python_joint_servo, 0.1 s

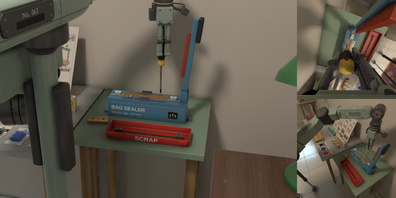R joints -25 115 87 73 66 98 14, 785 -154 249, 0 -2 -100, -91 -42 1, 30. Torso joints 612. Base. Camera -449 -498 642, 87 27 -41, 31 -95 3
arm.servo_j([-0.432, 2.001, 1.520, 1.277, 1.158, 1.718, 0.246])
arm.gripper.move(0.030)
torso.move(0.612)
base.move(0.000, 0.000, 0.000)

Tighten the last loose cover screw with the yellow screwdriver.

arm.servo_j([-0.426, 2.012, 1.544, 1.263, 1.145, 1.712, -0.236])
arm.gripper.move(0.001)
torso.move(0.613)
